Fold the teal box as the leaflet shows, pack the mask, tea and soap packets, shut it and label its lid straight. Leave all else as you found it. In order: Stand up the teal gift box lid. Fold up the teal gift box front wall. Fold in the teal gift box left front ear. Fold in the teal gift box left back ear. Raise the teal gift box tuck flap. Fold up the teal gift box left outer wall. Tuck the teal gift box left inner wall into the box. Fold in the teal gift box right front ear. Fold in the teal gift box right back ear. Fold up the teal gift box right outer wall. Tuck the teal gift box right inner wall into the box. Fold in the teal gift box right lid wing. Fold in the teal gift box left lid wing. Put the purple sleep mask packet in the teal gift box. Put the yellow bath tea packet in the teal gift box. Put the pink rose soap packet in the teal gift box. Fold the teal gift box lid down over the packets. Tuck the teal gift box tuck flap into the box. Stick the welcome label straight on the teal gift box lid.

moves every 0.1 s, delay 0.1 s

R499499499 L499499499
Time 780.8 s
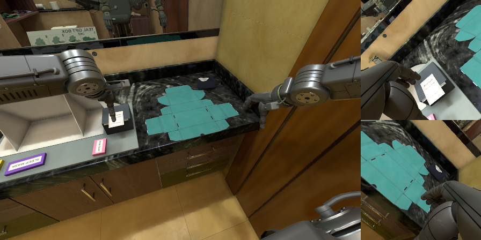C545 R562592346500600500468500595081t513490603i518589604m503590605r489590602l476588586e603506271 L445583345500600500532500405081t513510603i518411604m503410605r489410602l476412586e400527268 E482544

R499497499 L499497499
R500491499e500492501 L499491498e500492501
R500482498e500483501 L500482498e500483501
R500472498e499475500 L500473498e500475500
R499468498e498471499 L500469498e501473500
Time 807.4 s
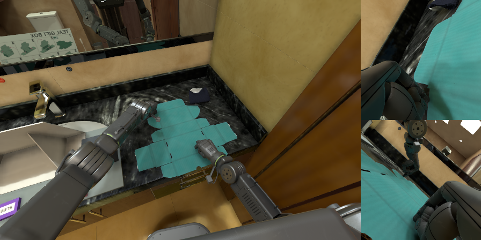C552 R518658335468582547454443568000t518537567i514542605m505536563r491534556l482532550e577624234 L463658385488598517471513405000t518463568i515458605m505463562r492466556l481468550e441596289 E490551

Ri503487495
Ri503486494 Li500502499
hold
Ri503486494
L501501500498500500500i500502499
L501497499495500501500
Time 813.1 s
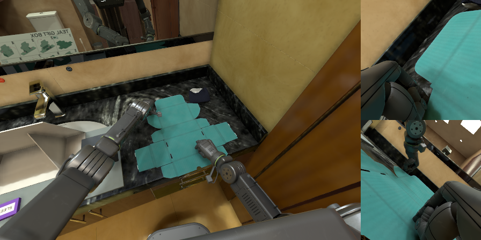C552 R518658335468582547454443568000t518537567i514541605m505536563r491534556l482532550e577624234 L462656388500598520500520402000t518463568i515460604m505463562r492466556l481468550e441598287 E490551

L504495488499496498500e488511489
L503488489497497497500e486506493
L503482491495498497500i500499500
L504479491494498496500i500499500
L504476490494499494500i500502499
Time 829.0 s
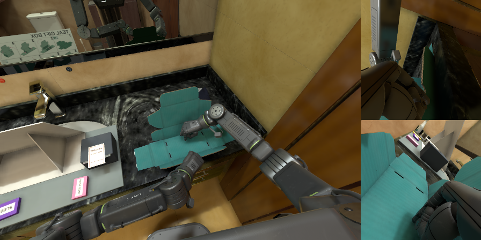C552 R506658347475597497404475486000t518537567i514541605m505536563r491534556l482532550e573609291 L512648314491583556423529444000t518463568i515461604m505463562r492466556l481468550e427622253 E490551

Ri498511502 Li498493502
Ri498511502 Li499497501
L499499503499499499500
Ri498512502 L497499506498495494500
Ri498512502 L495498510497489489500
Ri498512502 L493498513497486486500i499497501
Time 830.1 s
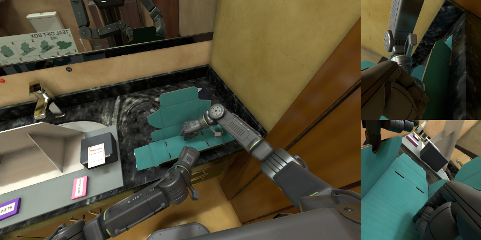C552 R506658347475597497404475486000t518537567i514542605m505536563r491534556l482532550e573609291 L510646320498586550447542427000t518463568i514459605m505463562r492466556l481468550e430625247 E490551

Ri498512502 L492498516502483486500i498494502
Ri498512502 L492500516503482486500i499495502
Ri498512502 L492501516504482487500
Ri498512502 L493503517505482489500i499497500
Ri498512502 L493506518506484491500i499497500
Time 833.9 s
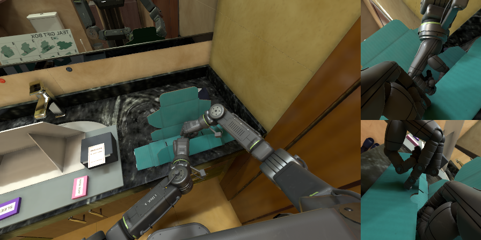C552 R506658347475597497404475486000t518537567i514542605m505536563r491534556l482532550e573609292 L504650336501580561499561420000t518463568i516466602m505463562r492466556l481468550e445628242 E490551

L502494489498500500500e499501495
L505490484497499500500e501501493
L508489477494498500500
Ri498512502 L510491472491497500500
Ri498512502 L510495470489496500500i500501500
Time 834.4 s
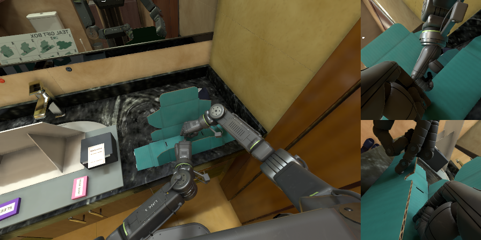C552 R506658347475597497404475486000t518537567i514542605m505536563r491534556l482532550e573609291 L506647328500582557500557418000t518463568i516466602m505463562r492466556l481468550e446628238 E490551

Ri498512502 L508499469488496499500
L501496471490497498500i499496502
L493490474493498497500i499494503
L485484478495499496500
L479481481497500495500e482501486
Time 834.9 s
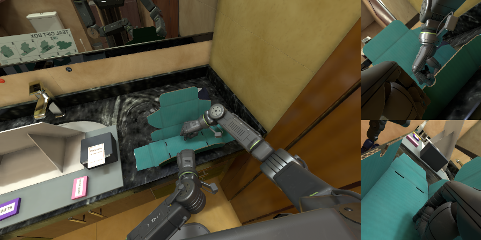C552 R506658347475597497404475485000t518537567i514542605m505536563r491534556l482532550e573609291 L507644315500589545505545411000t518463568i515462604m505463562r492466556l481468550e449629230 E490551

Ri498512502 L474482486498500495500e475500488
Ri498512502 L470484491499501494500
Ri498512502 L466485495500501493500
Ri498512502 L464485498500501492500
Ri498512502 L463486499501500492500
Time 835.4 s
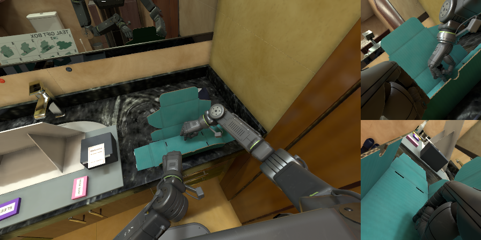C552 R506658347475597497404475485000t518537567i514542605m505536563r491534556l482532550e573609291 L496636310508590543508542410000t518463568i515460605m505463562r492466556l481468550e439629225 E490551

Ri498512502 L465487499501500493500
Ri498512502 L474491500501500495500
Ri498512502
Ri498512502
Ri498512502
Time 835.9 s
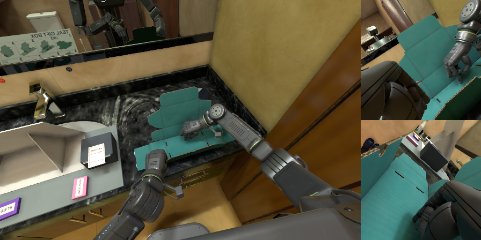C552 R506658347475597497404475486000t518537567i514542605m505536563r491534556l482532550e573609291 L486632310516588544511543410000t518463568i515460605m505463562r492466556l481468550e428627221 E490551

Ri498512502
Ri498512502
Ri498512502
Ri498512502
Ri498512502 L498502501
Ri498512502
Ri498512502
Ri498512502
Ri498512502
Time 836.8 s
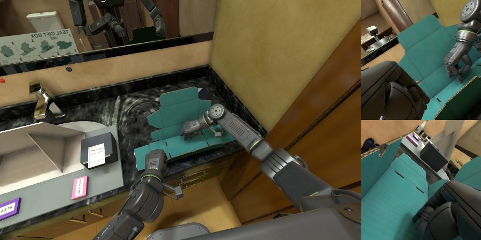C552 R506658347475597497404475485000t518537567i514542605m505536563r491534556l482532550e573609291 L486632310515589544511543410000t518463568i515460605m505463562r492466556l481468550e428627221 E490551

Ri498512502
Ri498512502
R498509497i498512502 L504503501499500501500
R498502497500501498500i498512502 L513508502499501503500
R499496497500503499500i498512502 L521512503499502506500e517505510
R500489497500505499500 L526514502499502507500e520505511
R502483498499509500500i499509501 L527514501499502507500
R505481499499513500500i501496499 L526514501499502506500
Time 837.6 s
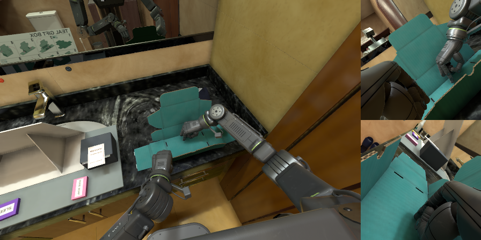C552 R506656345476597497404476488000t518537567i513549607m505536563r491534556l482532550e575609289 L492636310511590543508542410000t518463568i515460605m505463562r492466556l481468550e433628222 E490551

R506483500499518500500i501492498 L524514503499502505500
R508486501498523500500i501491498 L521514506499502504500
R508487502498526501500 L517514508499501503500
R508487502498528501500 L514514509
R508487501499528501500 L511514510
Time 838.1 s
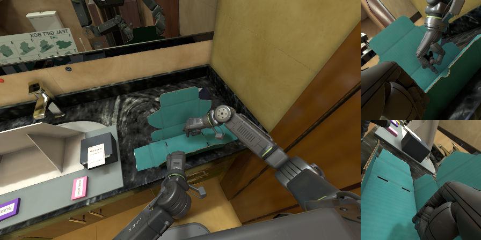C552 R509649346476597501404476515000t518537567i514540605m505536563r491534556l482532550e583610283 L501642312505591541502541409000t518463568i515460605m505463562r492466556l481468550e442629226 E490551

R508487501499529501500 L510513511
R508487501498529500500 L508510512
R508487502498529500500 L505506511
R508487502498528500500 L502502511
R507488502498528501500 L501501511
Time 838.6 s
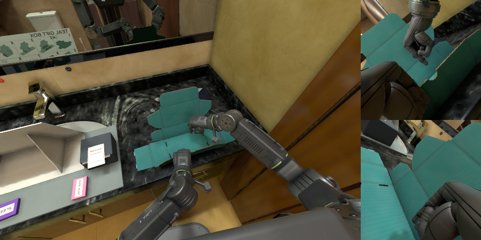C552 R513644347478597509419477554000t518537567i514540605m505536563r491534556l482532550e589611275 L506647317505591541502541409000t518463568i515460605m505463562r492466556l481468550e446629230 E490551

R506490501499524501500 L500500513
R503494500499515500500 L501500514
R501497500 L501499515
L502499516e502498516
L501500516
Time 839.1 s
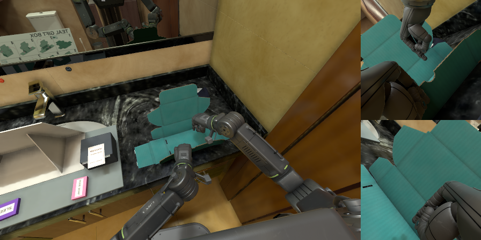C552 R516641349480597513438478575000t518537567i514540605m505536563r491534556l482532550e587615270 L507647323505591541502541409000t518463568i515460604m505463562r492466556l481468550e448629235 E490551

L501499516
L501495509
L499488497
L498487490
L498490490
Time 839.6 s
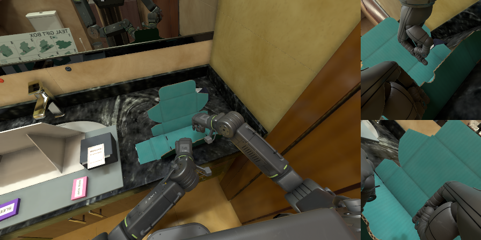C552 R515641348481597513438478576000t518537567i514540605m505536563r491534556l482532550e587615270 L507646328505591541502540409000t518463568i515460604m505463562r492466556l481468550e449628239 E490551

hold
hold
hold
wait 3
L500498497
hold
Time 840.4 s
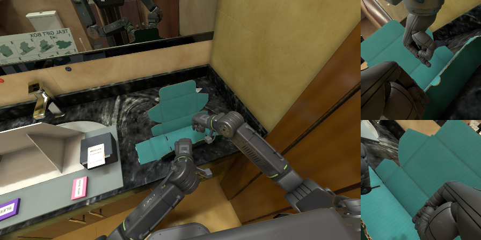C552 R515641349481597513438478576000t518537567i514540605m505536563r491534556l482532550e587615270 L507643326505591541502541409000t518463568i515460604m505463562r492466556l481468550e449628238 E490551

hold
hold
R499500501 L497499497
R497505512500497500500 L484498490504501496500
R494513523500495500500 L469497481507501491500
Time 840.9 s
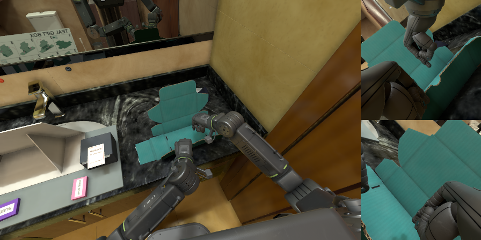C552 R515641349481597513438478575000t518537567i514540605m505536563r491534556l482532550e586615270 L507643325505591541502541409000t518463568i515460604m505463562r492466556l481468550e448628237 E490551

R495524521 L458496474510501488500
R496531512501498500500 L453495471511501486500e445494457
R498534503501499500500 L453494470511501486500
R500533499 L456494471511501487500
R500529499 L470496479508501491500
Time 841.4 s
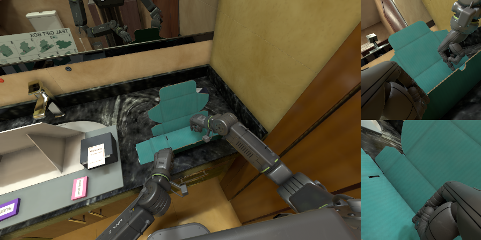C552 R514652355480597512435478572000t518537567i514540605m505536563r491534556l482532550e583615274 L490641315521582553509552415000t518463568i515460604m505463562r492466556l481468550e430627222 E490551

R500525499 L484498489504501495500
R500516499
hold
L500501500
hold
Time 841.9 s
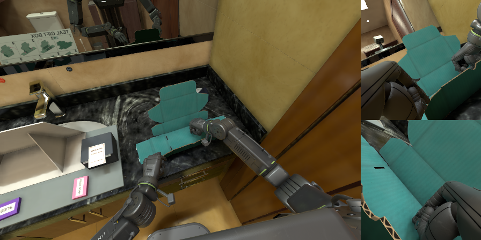C552 R514658357479597513435476572000t518537567i514540605m505536563r491534556l482532550e581616275 L484640312527578557512556418000t518463568i515460604m505463562r492466556l481468550e422624215 E490551

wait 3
L500500502
Ri500501500 L500501503
L501501504
hold
Ri500499500
Ri500499500
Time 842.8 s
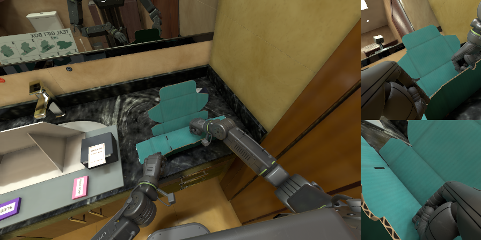C552 R514657357479597513435476572000t518537567i515540604m505536563r491534556l482532550e582616275 L485640312527578557512556418000t518463568i515460604m505463562r492466556l481468550e422624215 E490551

hold
Ri500501500
L499504502500499501500
Ri500502501 L498517505502497503500
L497528509504494504500e517504495
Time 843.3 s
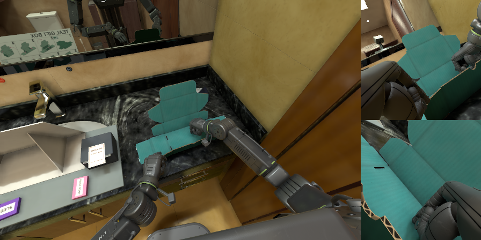C552 R514658356479597513435476572000t518537567i515539604m505536563r491534556l482532550e582616275 L485640313526578557512556418000t518463568i515460604m505463562r492466556l481468550e422625215 E490551

L496533513504494504500e520505497
L493529518504494502500e517505503
L489520525502497498500
L487510531501499494500
Ri499502500 L489502537499502489500
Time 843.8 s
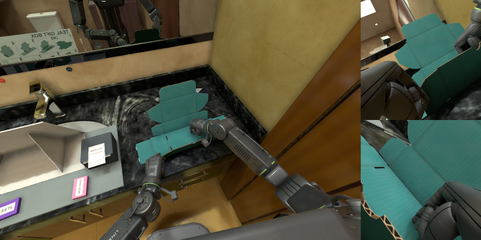C552 R514658357479597513435476572000t518537567i515540605m505536563r491534556l482532550e581616275 L482652319519575563516561422000t518463568i515460604m505463562r492466556l481468550e429626216 E490551

L494496538495504487500
L503492534490505488500i499498501
Ri499503501 L511488528485505491500
L518486519482506495500i499496501e481490550
L521485512481507499500e484488550
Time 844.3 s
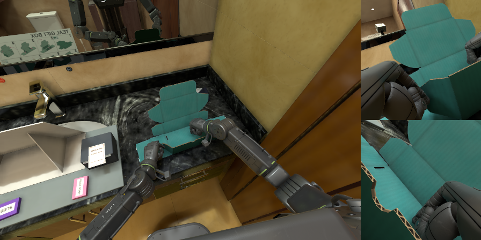C552 R514658356479597513435476572000t518537567i515539604m505536563r491534556l482532550e582616275 L481650332534576555521551416000t518463568i515461604m505463562r492466556l481468550e425626230 E490551

L523487506482509504500i499497501e489487547
L524490501485510509500i499496501
L524493497488510513500i499496501
L524495494492507515500
L523498491496502517500
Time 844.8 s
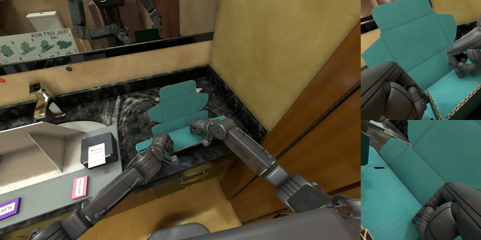C552 R514657356479597513435476572000t518537567i514540604m505536563r491534556l482532550e582616275 L491645334533589531508530405000t518463568i514460605m505463562r492466556l481468550e421621248 E490551

L523501489500498518500i499496501
L523504487503494519500
L521504487504493518500
L514503491503495512500
L507502496502497506500
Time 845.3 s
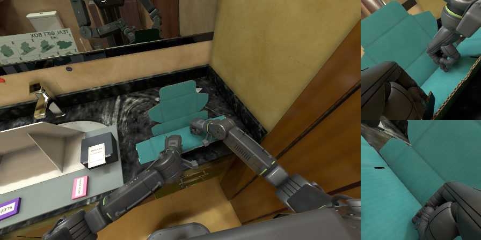C552 R514657356479597513435476572000t518537567i514540605m505536563r491534556l482532550e582616275 L499646329508595531503531405000t518463568i514458605m505463562r492466556l481468550e433623253 E490551

hold
Li500499500
hold
hold
hold
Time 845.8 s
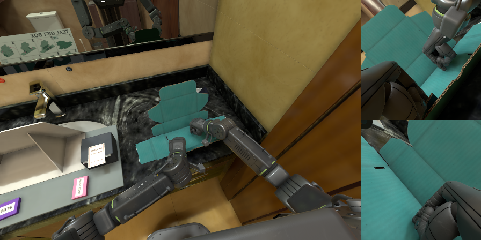C552 R514657356479597513435476572000t518537567i514540605m505536563r491534556l482532550e582616275 L501646328502594533504533406000t518463568i514459605m505463562r492466556l481468550e436624253 E490551

L499500501
L498498502500501499500
Ri499503500 L493491504501502497500e488496504
L492483505501504495500
Ri499503500 L498479501500506495500
L507480494499507496500
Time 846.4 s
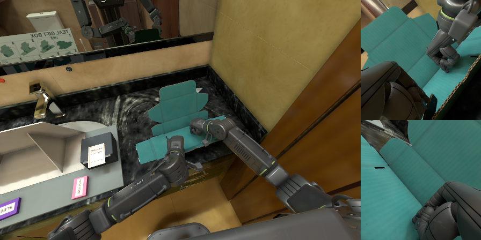C552 R514658356479597513435476572000t518537567i515540604m505536563r491534556l482532550e581616275 L499644329506594533503533406000t518463568i514459605m505463562r492466556l481468550e433623253 E490551

Ri499503500 L514489485499506498500i499498501
L516500480i500499501
Ri499504500 L514512481
Ri499504501 L508519488i500501500
Ri499505501 L502520499
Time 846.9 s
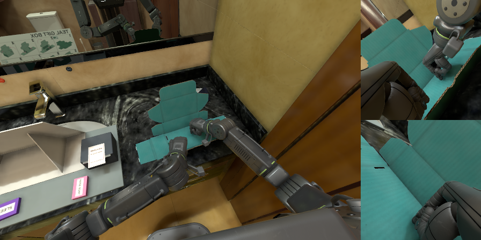C552 R514658356479597513435476572000t518537567i515539604m505536563r491534556l482532550e581616275 L504640323511594532497533406000t518463568i515459605m505463562r492466556l481468550e433624252 E490551

Ri499505501 L497515509
Ri499506501 L493508517
Ri499506501 L492502521e494494512
Ri499507501 L492500521
L493499519
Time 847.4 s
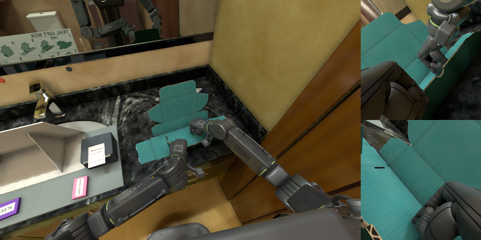C552 R514658356479597513435476572000t518537567i515540604m505536563r491534556l482532550e581616275 L503645326511594532497533405000t518463568i514460605m505463562r492466556l481468550e433623252 E490551

Ri498508501 L495500512
L497500507
Ri498509502
hold
Ri498510502
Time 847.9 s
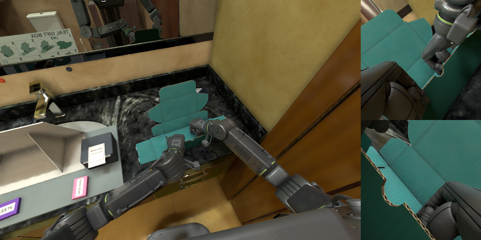C552 R514658356479597513435476572000t518537567i514540605m505536563r491534556l482532550e581616275 L501645331511594532497533406000t518463568i515461604m505463562r492466556l481468550e432622255 E490551

Ri498510502
hold
Ri498511502 Li500498501
Ri498511502 L499501501
Ri498511502
Ri498512502 Li499497501
Ri498512502
Ri498512502
Ri498512502
Ri498512502
L499497496
L499492489500500499500
L492485487499500496500
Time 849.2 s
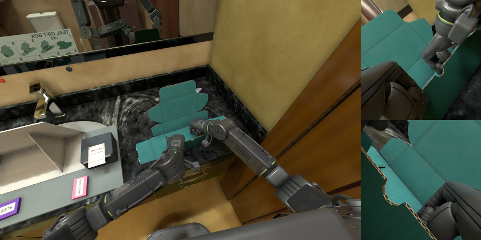C552 R514658356479597513435476572000t518537567i514541605m505536563r491534556l482532550e581616275 L501645330511594532497533406000t518463568i514459605m505463562r492466556l481468550e431622255 E490551

L480479491499500493500i500501500
L465478500498500490500
Ri498512502 L454481509498500488500e455487493
Ri498512502 L448492517497500486500i500501500e451482493
Ri498512502 L446504524496501485500
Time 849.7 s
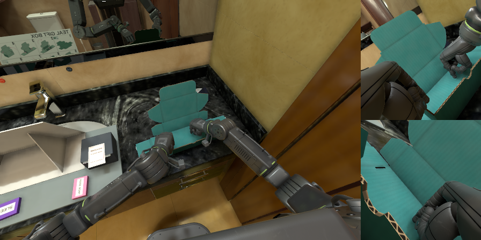C552 R514658356479597513435476572000t518537567i514542605m505536563r491534556l482532550e582616275 L490636328523592530501531405000t518463568i514459605m505463562r492466556l481468550e421621251 E490551

L446515530496501486500
L448521534496501487500
L453525537496501488500
L458529540495501490500
L466530542495501493500
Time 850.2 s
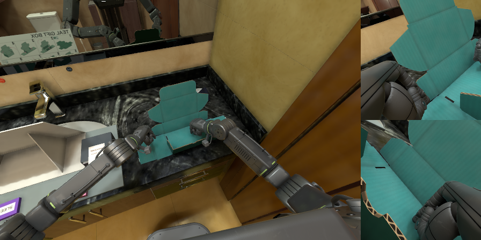C552 R514658356479597513435476572000t518537567i514541605m505536563r491534556l482532550e582616275 L469643341541588524504525403000t518463568i515460604m505463562r492466556l481468550e404612250 E490551

L473528542495500496500
L487522538495500498500
L501516533496500499500
L513509517499499500500
L520503499504497501500
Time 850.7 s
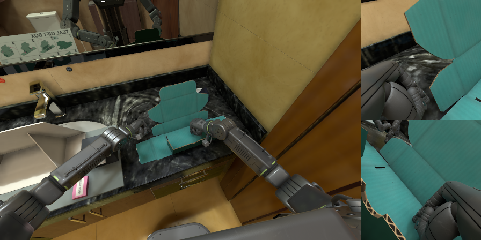C552 R514658356479597513435476572000t518537567i514541605m505536563r491534556l482532550e582616275 L463653356547587518505518402000t518463568i515460604m505463562r492466556l481468550e405606261 E490551

L522498481509495501500
L521495470513494501500e515531458
L524491471515494501500e521532456
L528489478517495502500
L531486491516496504500
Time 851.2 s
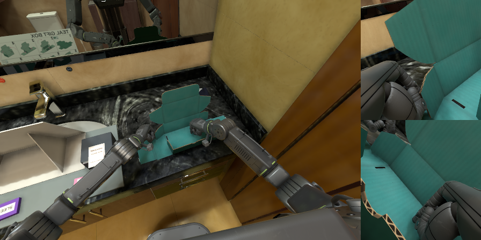C552 R514658356479597513435476572000t518537567i514541605m505536563r491534556l482532550e582616275 L472651348543584533511532406000t518463568i514460605m505463562r492466556l481468550e412616251 E490551

L532484504515497506500
Ri498513502 L529486514513496510500
Ri498513502 L525490521511494514500
Ri498513502 L520495524508492517500
Ri498513502 L516499525505490518500
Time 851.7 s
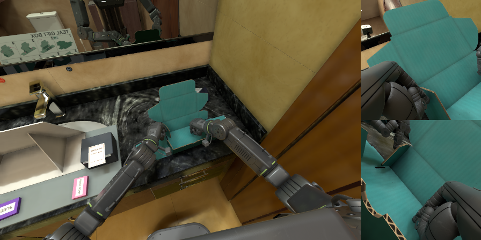C552 R514657356479597513435476572000t518537567i514541605m505536563r491534556l482532550e582616275 L483646352530580552511551415000t518463568i515461604m505463562r492466556l481468550e429624246 E490551

L513502526503488517500i500498501
Ri498512502 L510505526502487516500
L507505520501490512500
Li499498501
L501502505500497503500
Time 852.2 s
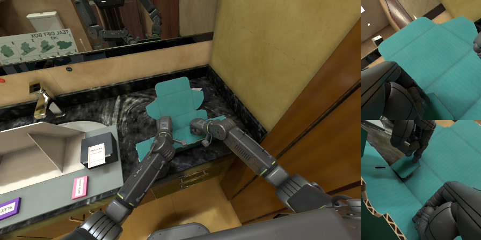C552 R514657356479597513435476572000t518537567i514542605m505536563r491534556l482532550e581616275 L487646361503582558511557419000t518463568i515460604m505463562r492466556l481468550e447625253 E490551

L499501502500499501500i499498501
hold
hold
hold
L498493493497501498500i500499500e490501497
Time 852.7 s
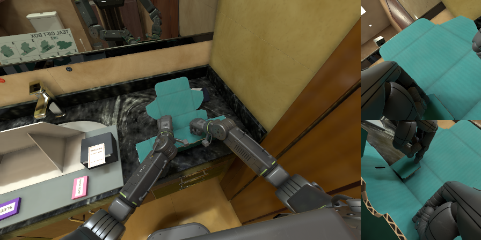C552 R514657356479597513435476572000t518537567i514542605m505536563r491534556l482532550e582616275 L487646362501581558512558419000t518463568i514459605m505463562r492466556l481468550e449624253 E490551

L496484482495503497500
L497476469492504496500i500498501
L500472462490505496500i499496501e469501490
L503464467494505498500e471498497
Ri498512502 L503456478500505501500i500502499e478496504
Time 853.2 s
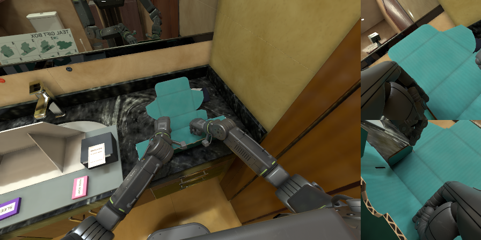C552 R514658356479597513435476572000t518537567i514542605m505536563r491534556l482532550e582616275 L486638351507586551510550414000t518463568i514457605m505463562r492466556l481468550e442626250 E490551

Ri498512502 L502448491506505503500i501504499e487496508
L502446500511505504500i501505499e492495512
L501460504509503503500
Ri498512502 Li500501500
Li500499500
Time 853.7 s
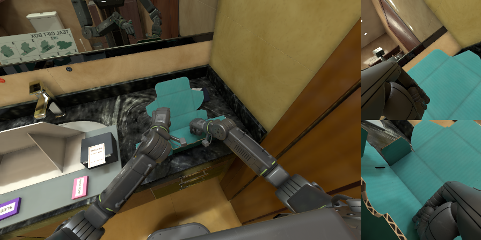C552 R514658356479597513435476572000t518537567i514542605m505536563r491534556l482532550e582616275 L487618348507581558503558419000t518463568i515461604m505463562r492466556l481468550e435624253 E490551

hold
hold
hold
L495495517501500500500i500499500
L490489532502500501500e492487526
Ri498512502 L486484544503499501500i499500500e487480537
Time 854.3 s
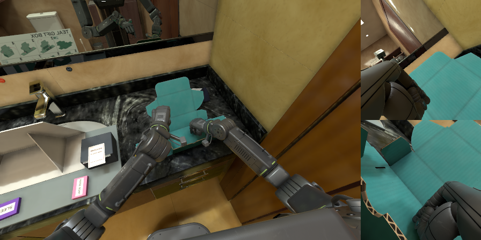C552 R514658356479597513435476572000t518537567i514542605m505536563r491534556l482532550e582616275 L487617349507581559503559419000t518463568i515462604m505463562r492466556l481468550e435623254 E490551

Ri498512502 L485484548503499501500e488478538
Ri498512502 L485483548504499501500i500499500e494479534
L485482548504499501500i500498501
L485482548504499501500
L485483548i500499500
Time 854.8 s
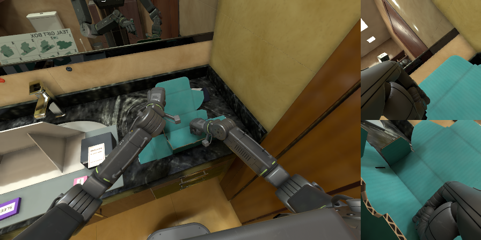C552 R514657356479597513435476572000t518537567i514541605m505536563r491534556l482532550e582616275 L482610368504578563503563422000t518463568i515462604m505463562r492466556l481468550e432615269 E490551

L485485548503500501500i500499500
L485489547503500501500
L485499543503500500500
L486511537
L491521522e506495506
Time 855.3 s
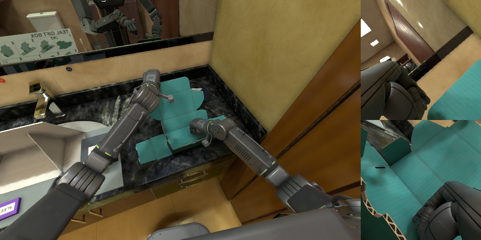C552 R514657356479597513435476572000t518537567i514541605m505536563r491534556l482532550e582616275 L475604387503575566502566425000t518463568i515462604m505463562r492466556l481468550e434606280 E490551

L498524506e504503497
L505519488e501511489
L510510476e498516484
L513498467
L516490462i499499500
